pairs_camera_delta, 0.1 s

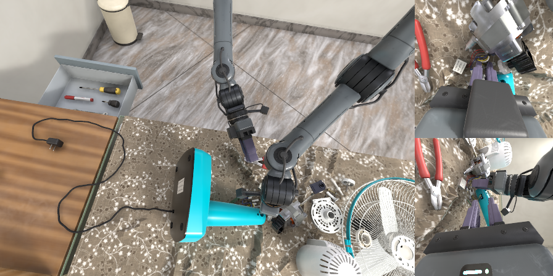R 142 62 648, 32 95 0, 10 -4 -99, 22. L 200 223 676, 13 46 88, -29 87 -41, 12. Base. Camera 1476, 7 -41 -91

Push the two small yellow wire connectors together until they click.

R: position x=+0 y=+0 z=+0 | L: position x=+0 y=+1 z=+2 rotation rx=-0.1 ry=-0.1 rz=+0.0 | base forward=+0 left=+0 turn_left=+0.0
